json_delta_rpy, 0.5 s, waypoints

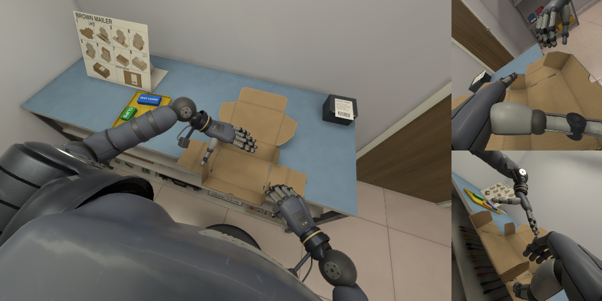R 301 -46 892, 36 45 -82, 51 64 57, 48, tips 15 16 124, 21 78 125, 4 78 125, -12 79 122, -27 81 109. L 405 169 900, 3 -15 -99, -30 94 -15, 96, tips 101 18 78, 27 -144 96, 4 -151 104, -17 -145 97, -38 -123 85. Base. Head 26 60. Camera 110 30 1465, 45 22 -87, 44 -90 0

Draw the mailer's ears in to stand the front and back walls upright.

{"right": {"position": {"x": -0.6, "y": -0.4, "z": -0.2}, "thumb": {"thumb_x": 0.2, "thumb_y": 0.1, "thumb_z": 0.1}, "index": {"index_x": 0.0, "index_y": 0.2, "index_z": 0.0}, "middle": {"middle_x": 0.0, "middle_y": 0.2, "middle_z": 0.1}, "ring": {"ring_x": 0.0, "ring_y": -0.2, "ring_z": 0.0}, "little": {"little_x": 0.0, "little_y": -0.2, "little_z": 0.0}}, "left": {"position": {"x": 40.9, "y": 42.2, "z": -43.1}, "rotation": {"roll": -13.5, "pitch": -4.9, "yaw": -4.9}, "thumb": {"thumb_x": 15.6, "thumb_y": -9.6, "thumb_z": -27.8}, "index": {"index_x": 0.3, "index_y": -1.5, "index_z": -2.1}, "middle": {"middle_x": 0.0, "middle_y": -2.0, "middle_z": -2.2}, "ring": {"ring_x": -0.9, "ring_y": -1.6, "ring_z": -2.4}, "little": {"little_x": 0.1, "little_y": 0.2, "little_z": 0.3}}}
